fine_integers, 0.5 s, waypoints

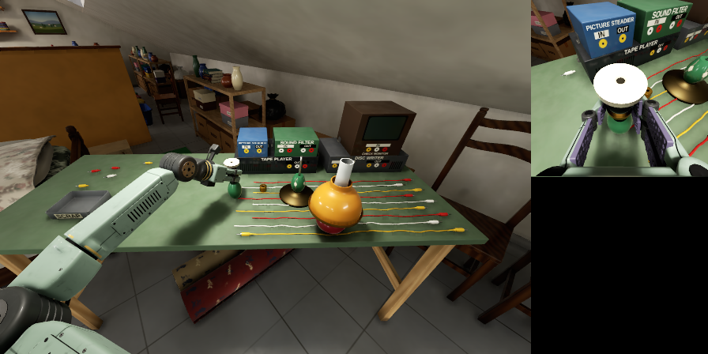R 857 86 892, 69 -44 -58, -54 -84 0, 38. Base. Camera 244 -5 1309, 81 -5 -58, -6 -100 0
85710,8587,89244,24784,-7203,12838,3813,0,0,0

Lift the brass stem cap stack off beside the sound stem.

85672,8558,86958,24771,-7204,12870,3306,-8,-22,-2
